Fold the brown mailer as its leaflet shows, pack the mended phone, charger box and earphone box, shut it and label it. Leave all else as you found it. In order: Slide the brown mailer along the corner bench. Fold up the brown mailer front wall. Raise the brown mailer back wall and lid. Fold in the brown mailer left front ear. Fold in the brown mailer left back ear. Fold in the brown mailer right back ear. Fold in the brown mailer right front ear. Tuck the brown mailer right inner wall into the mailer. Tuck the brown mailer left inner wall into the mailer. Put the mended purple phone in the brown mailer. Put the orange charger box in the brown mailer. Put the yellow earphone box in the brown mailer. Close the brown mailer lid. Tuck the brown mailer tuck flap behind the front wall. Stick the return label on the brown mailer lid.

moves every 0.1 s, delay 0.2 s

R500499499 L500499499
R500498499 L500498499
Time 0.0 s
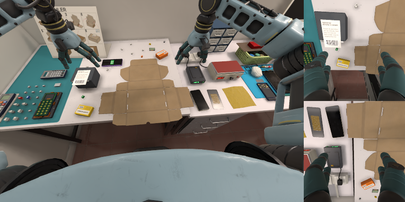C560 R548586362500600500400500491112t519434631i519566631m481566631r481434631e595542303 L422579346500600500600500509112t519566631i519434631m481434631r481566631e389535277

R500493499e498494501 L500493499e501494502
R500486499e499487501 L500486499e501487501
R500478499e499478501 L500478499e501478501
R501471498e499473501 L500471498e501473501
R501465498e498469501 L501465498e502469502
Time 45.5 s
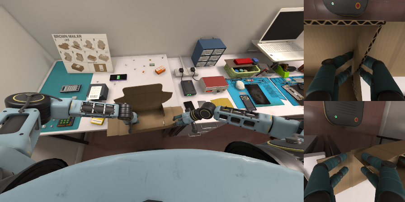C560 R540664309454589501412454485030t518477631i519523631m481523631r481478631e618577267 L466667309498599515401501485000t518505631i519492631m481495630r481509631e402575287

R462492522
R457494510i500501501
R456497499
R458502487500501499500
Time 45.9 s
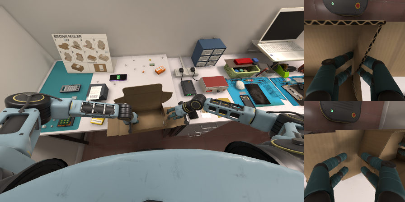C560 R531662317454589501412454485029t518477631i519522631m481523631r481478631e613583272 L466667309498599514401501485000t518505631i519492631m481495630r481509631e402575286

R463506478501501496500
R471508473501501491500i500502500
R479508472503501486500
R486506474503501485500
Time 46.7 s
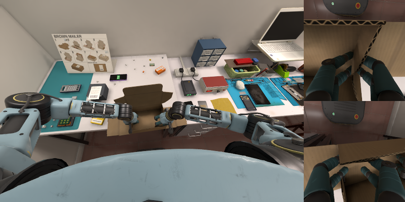C560 R514664305469595504406470485031t518477631i519524631m481523631r481478631e601595277 L467667309499599515401501485000t518505631i519492631m481495630r481509631e403575286

R538494514500500511500
R545492511502501507500
R547491507504501503500i500499500
R536493503504501500500
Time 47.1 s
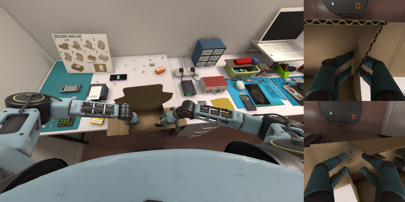C560 R522663308459591503410460485031t518477631i519524631m481523631r481478631e608589273 L467667309498599515401501485000t518505631i519492631m481495630r481509631e402575286

R520496501
R507499501
hold
hold
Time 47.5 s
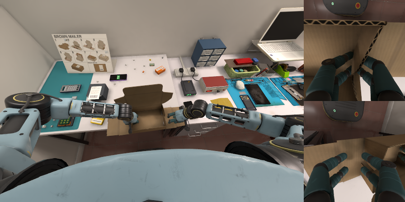C560 R533661310458590507410459484030t518477631i519523631m481523631r481478631e615580269 L466667309498599515401501485000t518505631i519492631m481495630r481509631e402575287

hold
hold
hold
R520499492496498507500t500491500i500509500m500510500r500490500
R540497484492497513500
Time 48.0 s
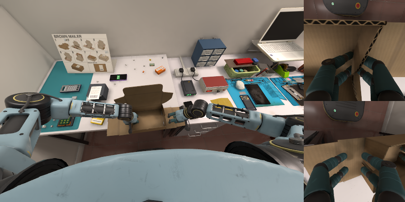C560 R534661310458590507410459484030t518477631i519523631m481523631r481478631e616580269 L467667309498599515401501485000t518505631i519492631m481495630r481509631e402575287

R558496480490497518500
R561496480490498519500m500503500
R553502485491499518500
R542511489493499514500
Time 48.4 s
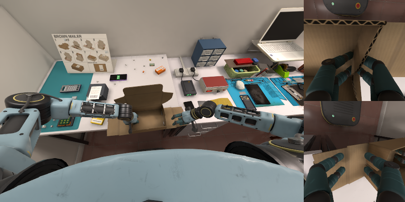C560 R545660305446584498417447486047t518468631i519531631m481532631r481469631e622569262 L466667309498599515401501485000t518505631i519492631m481495630r481509631e402575287

R526524493496499509500
R511532496498499505500
R488527496
R470512495
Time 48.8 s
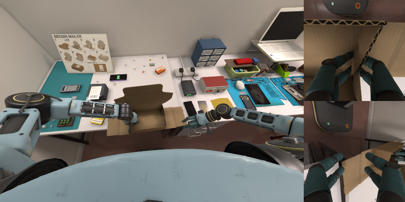C560 R559665301434575491426434489048t518468631i519532631m481532631r481468631e622570261 L466667309498599514401501485000t518505631i519492631m481495630r481509631e402575287

R468484495499500499500
R475459497497499499500
R481443498495498499500
R480438498494498499500
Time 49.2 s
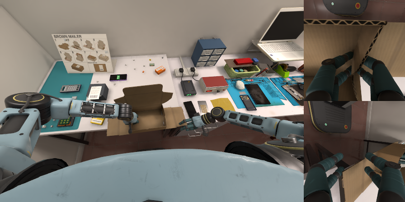C560 R551667300434574490427433490048t518468631i519532631m481532631r481467631e621572262 L466667309498599514401501485000t518505631i519492631m481495630r481509631e402575286

R472440497494497499500
R463445496494497499500
R454453495494497500500r500502500
R447461494494498500500e491514519
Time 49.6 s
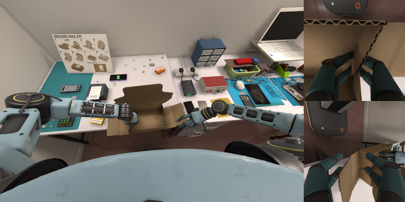C560 R546650299435574485426433492048t518468631i519532631m481532631r481466631e623565261 L466667309498599515401500485000t518506631i519492631m481495630r481509631e402575287

R441472494494498500500r500503500
R437483493494498500500r500504500
R439498492496498500500
R444512492
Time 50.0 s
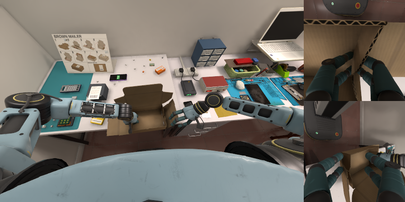C560 R527635297436574477425434495048t518468631i519532631m481532631r481466631e619571269 L466667309498599515401500485000t518505631i519492631m481495630r481509631e402575287

R455525493
R468528495
R497512500
R526491506
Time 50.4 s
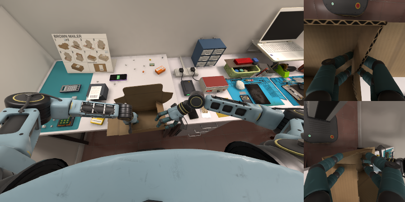C560 R510639295437573474425434495048t518468631i519532631m481532631r481467631e610583276 L466667309498599515401500485000t518505631i519492631m481495630r481509631e402575286

R551478512r500500501
R563479515501501500500r500497501
R569487516502501501500
R570494518r500497500
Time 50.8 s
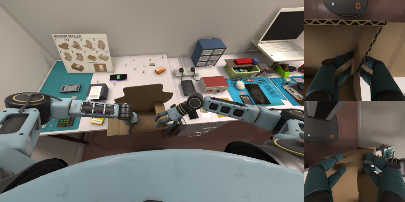C560 R516638296437573475425434496048t518468631i519532631m481532631r481471631e615579273 L467667309499599515401501485000t518505631i519492631m481495630r481509631e403575287

R570501521503501501500
R567505526504501500500
R561512533505502500500
R553518539506502500500
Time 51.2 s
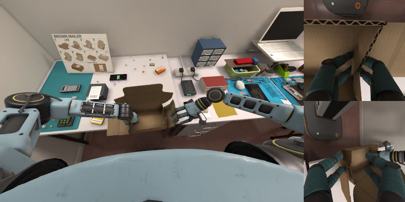C560 R540636303436573477426433495048t518468631i519532631m481532631r481468631e623563264 L467667309498599515401501485000t518505631i519492631m481495630r481509631e402575287

R539530539506502501500
R523539535507502501500e490523514
R500542524507503501500
R480536513506503500500
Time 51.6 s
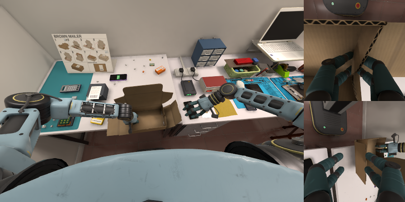C560 R556641314435574482426433493048t518468631i519532631m481532631r481467631e623564264 L466667309498599515401501485000t518505631i519492631m481495630r481509631e402575287

R461520503505502499500
R449503497
R445490494503501499500
R445485492502501499500
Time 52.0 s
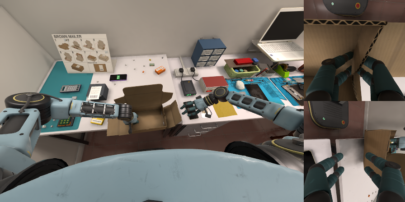C560 R551653320433574489427432490048t518468631i519532631m481532631r481467631e618574269 L466667309498599515401500485000t518505631i519492631m481495630r481509631e402576286

R448485492501501498500
R451486493501500497500
R454491494501500496500i500501500
R458496494501500495500
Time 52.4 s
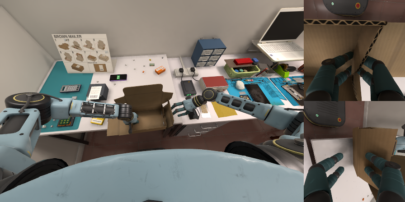C560 R535650318434575491426434489048t518468631i519532631m481532631r481467631e617575271 L466667309498599515401501485000t518505631i519492631m481495630r481509631e402576287

R471499496
R484499497
Ri500502500
hold
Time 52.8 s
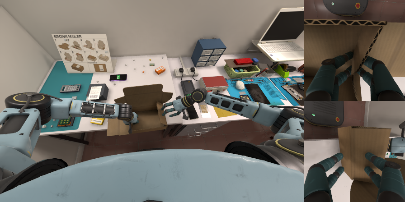C560 R521648316439578492422438489047t518468631i519531631m481532631r481467631e612580276 L467667309498599514401501485000t518505631i519492631m481495630r481509631e402576286

hold
Ri500502500
hold
R499501499
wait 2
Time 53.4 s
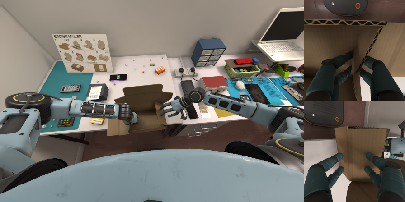C560 R521647316439578492422438489049t518468631i519533631m481532631r481467631e612580276 L467667309498599515401501485000t518505631i519492631m481495630r481509631e402576286

hold
R494507498500500493500
R488513498501500487500e486507517
R486516498502500481500
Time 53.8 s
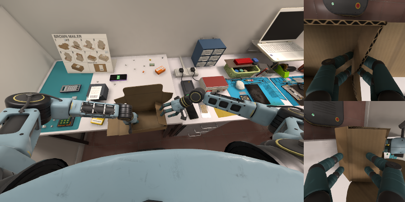C560 R520648316439579492422439489049t518468631i519533631m481532631r481467631e611580277 L467667309498599515401501485000t518505631i519492631m481495630r481509631e402576286

R487515499503500478500i500499500
R490513499504500476500
R492512499504500476500
R494512499504500475500
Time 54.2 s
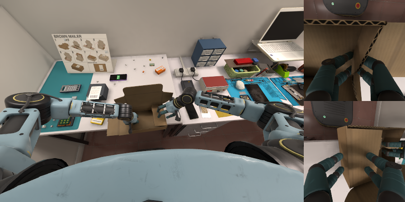C560 R517652315455589493412455488049t518468631i519533631m481532631r481467631e607583282 L467667309498599515401501485000t518505631i519492631m481495630r481509631e402575286

R496513499504500475500m500501501
R497517500504500475500
R498520500503500476500
R499519500502500483500
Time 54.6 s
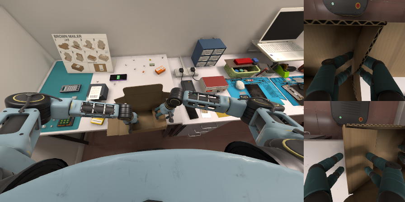C560 R516657315484599498402484486048t518468631i519533631m481532631r481467631e595587291 L467667309498599515401501485000t518505631i519492631m481495630r481509631e402575286

R501516500501500490500t500505500r500505500
R503510500
R504507500t500505500r500505499
R504505500t500505500r500506499
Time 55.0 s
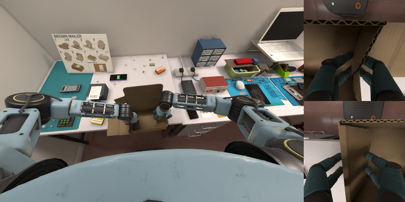C560 R516662315499600500401499486046t518470631i519533631m481533632r481469631e588590293 L467667309499599515401501485000t518505631i519492631m481495630r481509631e403575286

R504504500t500504500r500505500
R503503500t500504500r500504500
R503502500t500504500r500504500
R503501500t500504500r500504500
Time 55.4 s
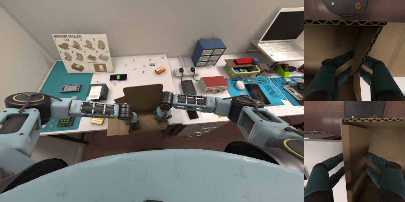C560 R517664315499600500401499486040t518477631i519533631m481534632r481476631e588590293 L467667309499599515401501485000t518505631i519492631m481495630r481509631e402575286

R503500500t500504500r500504500
R503500500t500504500m500499499r500504500
R503500500t500504500r500504500
R503500499t500504500i500499500m500499499r500504500
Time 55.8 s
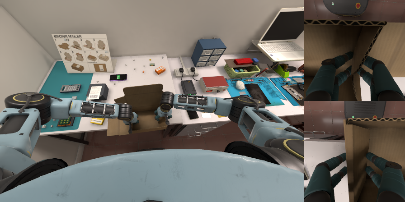C560 R518664315499600500401499486036t518482631i519534631m481534632r481480631e589590293 L467667309499599515401501485000t518505631i519492631m481495630r481509631e403575286

R503499498500501500500t500504500i500499500m500499500r500504500
R503499493500504500500t500504500i500499500m500499500r500504500
R503499490500506500500t500499500i500499500m500499500r500504500
R502500490i500499500m500499500r500504500
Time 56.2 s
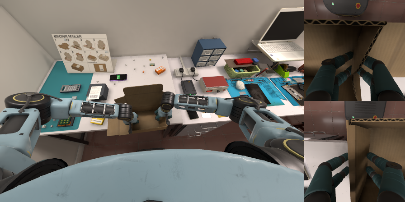C560 R519664315499600500401499487034t518485631i519535631m481535631r481484631e589590292 L467667308499599515401501485000t518505631i519492631m481495630r481509631e403575286

Rm500499500r500504500
Rt500504498i500493499m500493499r500505498
Rt500514495i500478496m500477496r500519491
Rt500522489i500464488m500464488r500530481
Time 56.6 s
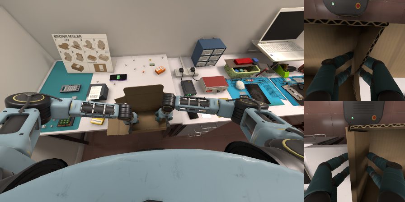C560 R519664313499600500400499492034t518485631i519535631m481536631r481487631e591590291 L467667308499599514401501485000t518505631i519492631m481495630r481509631e402575286

Rt500522488i500466486m500465486r500533478
Ri500473489m500472489
Rt500517490i500479491m500477491r500528480
Rt500518492i500481493m500480492r500528482
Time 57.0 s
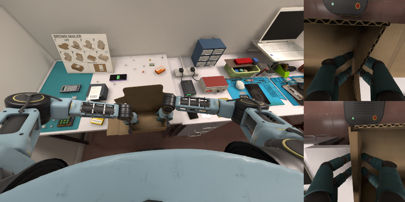C560 R520664313500600500400500492005t518494627i519516627m481517627r481496627e590590291 L466667308498599514401500485000t518506631i519492631m481495630r481509631e402575286

Ri500481492
hold
R494498499
Rt500518490m500479490r500528480
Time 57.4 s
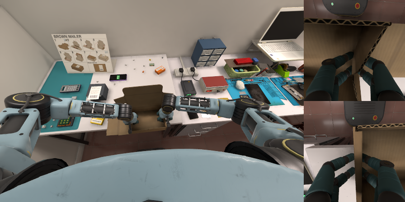C560 R520664313500600500400500492003t518496628i519515628m481516628r481497628e590590291 L466667308498599514401500485000t518506631i519492631m481495630r481509631e402575286

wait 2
R494501500t500513492i500486494m500485493r500522485
R495504501501499501500t500511494i500491496m500490496r500518489
R495506502501498501500t500509496i500494498m500493498r500515492 Li500516493m500513494r500485493
R496507502t500506497i500496499m500495498r500511494
R495506502500498500500t500502499i500498499m500498499r500504498
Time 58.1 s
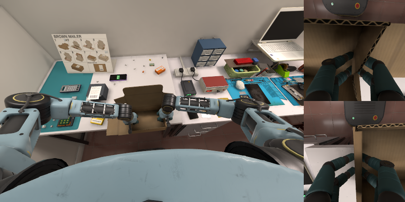C560 R520665313500600500400500491004t518496628i519516628m481517628r481497628e590590291 L466667308498599514401500485000t518506631i519492631m481495630r481509631e402575286

R495505502t500499500i500501500m500501500r500499500
R494503502t500497500i500502500m500503500r500497500
R495500501t500496500i500504500m500505500r500496500
R496497500t500483502i500511502m500511502r500483501
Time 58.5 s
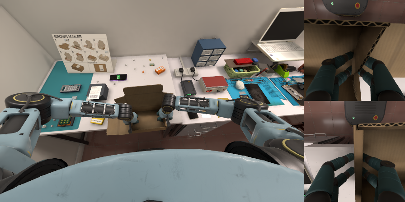C560 R520666314500600500401500489008t519493629i519517628m481518628r481493629e590590291 L466667309498599514401500485000t518506631i519492631m481495630r481509631e402575287

R497494500t500481502i500509502m500508502r500480501
R498482500i500504502m500503502
R499469500t500496501i500500501m500499501r500494501
R501460500i500499501r500500501
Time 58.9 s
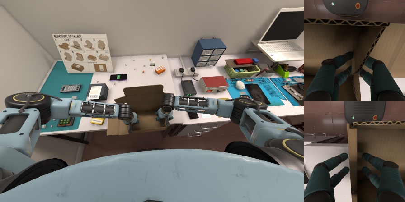C560 R519665313500600500401500489034t519476630i519526630m481526630r481477630e590590292 L467667309499599514401501485000t518506631i519492631m481494630r481509631e402575287

R504459500
R510464503t500501500
R514472505
R515486505
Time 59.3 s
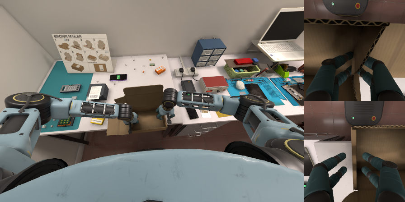C560 R520653314500600501401500489034t519475631i519525631m481525631r481474631e592587293 L467667308499599514401501485000t518506631i519492631m481494630r481509631e402575287

R513500503
R508510501
R504514500
R501514500
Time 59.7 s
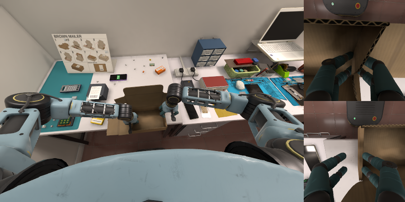C560 R524648315500600500401500489034t519475631i519525631m481525631r481475631e596584292 L467667308498599514401501485000t518506631i519492631m481494630r481509631e402575286

R501514500
R502514500
R502511500i500502501m500502502
R498501499i500503502m500503502e496499504
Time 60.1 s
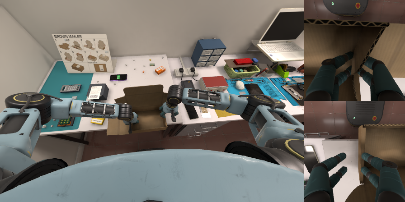C560 R525651316499600500401499489032t519475631i519523630m481523630r481475631e597584292 L467667309499599515401501485000t518506631i519492631m481494630r481509631e403576287

R492492499m500504503
R477487499i500504503
R462486499 Lt501492497i500512495m500509496r500489495
R449494498i500499500m500500499 L499505499500501500500t500497499i500504499m500503499r500496499
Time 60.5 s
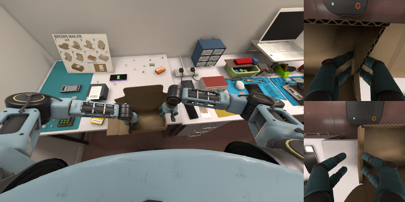C560 R522649315499600500401499489035t519475631i519526631m481526632r481475631e595584293 L466667308498599514401501485000t518506631i519492631m481494630r481509631e402575286

R446507498m500499499 L498503499498502500500t500501500i500499500m500499500r500501500
R454526499 L498502498496503500500t500503500i500497500m500497500r500503500
R465541500 L498499498495503500500t500505500i500495500m500495500r500505500
R478549501 L494491497493502499500t501518500i500484500m500483500r500516499
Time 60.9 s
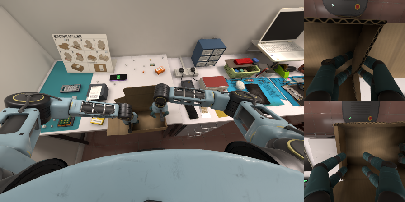C560 R506650314500600500401500489034t519475631i519525632m481526631r481475631e580589298 L466667308499599512401500487000t518507631i519490631m481493631r481511631e403575286

R487548500 L491480497492501499500t501511500i500491500m500493500r500506500
R494540500 L489466495t501513500i500487500m500487500r500512500
R498530499 L490456494499500500500t500505500i500495500m500494500r500504500e481475494
R500518499 L488453491504500498500t500511500i500489500m500486500r500511500e474472487
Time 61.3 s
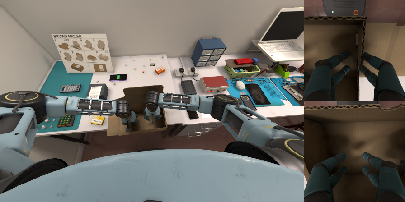C560 R500664314501600499401501489034t519475631i519525631m481526631r481475631e573593297 L464664307500600505401501489024t519520631i519480631m481482631r481520631e401573286

L484455488506500495500e467474476
R502508499i500501500 L475469483505501489500
R502508499 L466484479503501484500
L460497476501501479500
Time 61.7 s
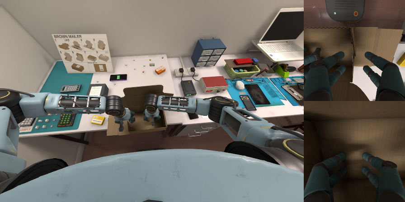C560 R499668315500600500401500489033t519475631i519525631m481525631r481475631e571595296 L459648304505599509401506489047t519532631i519469631m481469631r481531631e389563279

L459503475500501477500r500501500
Rr500501500 L459506475499501476500
L461509477499501475500
L462512478499501475500
